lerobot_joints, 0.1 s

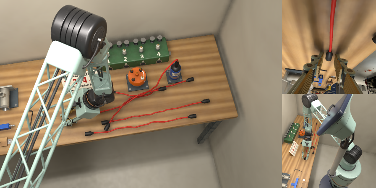R joints -26 62 121 57 40 -4, 384 374 30, -59 31 -74, -47 -88 0, 35. Torso joints 258. Base. Camera 405 -203 1438, 23 29 -93, 77 -64 0
{"j1.pos": -25.9, "j2.pos": 61.8, "j3.pos": 121.2, "j4.pos": 56.8, "j5.pos": 40.1, "j6.pos": -3.6, "grip.pos": 20, "t1.pos": 258.4, "forward.pos": 0.0, "left.pos": 0.0, "turn_left.pos": 0.0}

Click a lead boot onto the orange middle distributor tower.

{"j1.pos": -25.9, "j2.pos": 61.8, "j3.pos": 121.2, "j4.pos": 56.8, "j5.pos": 40.1, "j6.pos": -3.6, "grip.pos": 0, "t1.pos": 258.4, "forward.pos": 0.0, "left.pos": 0.1, "turn_left.pos": 0.0}
